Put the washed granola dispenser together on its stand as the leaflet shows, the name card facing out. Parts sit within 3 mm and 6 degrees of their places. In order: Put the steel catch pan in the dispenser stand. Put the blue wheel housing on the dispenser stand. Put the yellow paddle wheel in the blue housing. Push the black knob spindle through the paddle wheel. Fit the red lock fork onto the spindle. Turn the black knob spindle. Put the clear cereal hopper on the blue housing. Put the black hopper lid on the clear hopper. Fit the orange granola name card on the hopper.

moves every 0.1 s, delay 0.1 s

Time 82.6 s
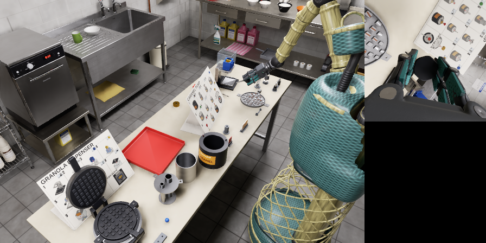C540 R614758674422562505438423488043e685610636

R517503546529488508500
R516503550529489508500e501523530
R514504552527491507500e504525532
R510505553524493505500e502526530
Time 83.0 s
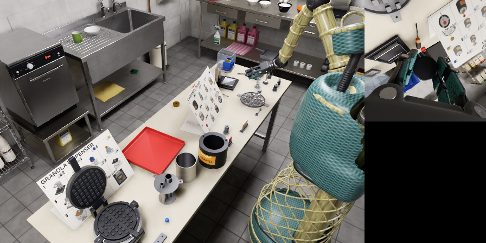C540 R621759691414550512451428450043e683619647

R503505549520495504500
R497504539514497503500
R493503528509499502500
R493501516
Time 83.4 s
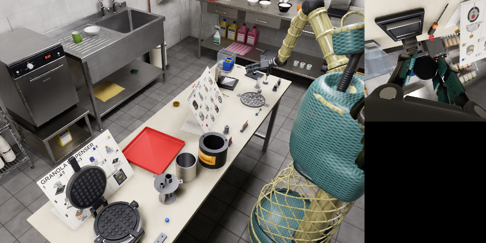C540 R624761715409538517463447423043e683629658

R494500506501500500500
R496499501
hold
hold
